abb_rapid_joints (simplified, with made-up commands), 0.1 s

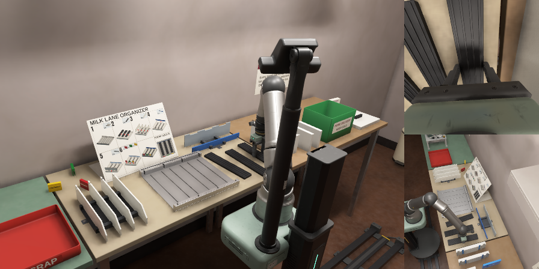R joints 34 38 -8 100 8 42 -44, 445 -345 21, 0 0 -100, -4 -100 0, 55. Torso joints 511. Base. Camera -599 903 917, 70 -56 -45, -61 -79 5
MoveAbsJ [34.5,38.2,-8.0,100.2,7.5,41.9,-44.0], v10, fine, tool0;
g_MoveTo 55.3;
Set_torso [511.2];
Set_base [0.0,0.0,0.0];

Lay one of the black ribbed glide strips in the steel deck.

MoveAbsJ [33.1,35.3,-8.4,101.3,7.1,43.7,-42.7], v150, fine, tool0;
g_MoveTo 45.1;
Set_base [0.0,0.1,0.0];
